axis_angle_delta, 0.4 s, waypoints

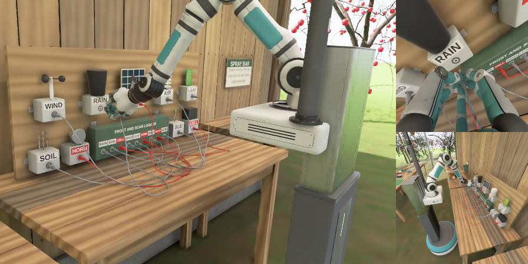R 695 240 242, 88 1 -48, -48 -1 -88, 7, tips 0 -9 140, 11 -2 145, 9 10 142, -8 9 142, -9 -2 145. Base. Camera -370 1099 514, 58 -78 -25, -79 -60 6

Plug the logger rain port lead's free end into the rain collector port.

position: 0.5 0.0 0.2; rotation: 0.39 -0.75 -0.53 0.4; gripper: 1.0; thumb: 0.0 0.9 -0.5; index: -3.8 0.9 -3.7; middle: -2.4 -2.2 -2.7; ring: 2.3 -2.2 -2.7; little: 3.6 1.2 -3.7
base: 0.0 0.0 0.0
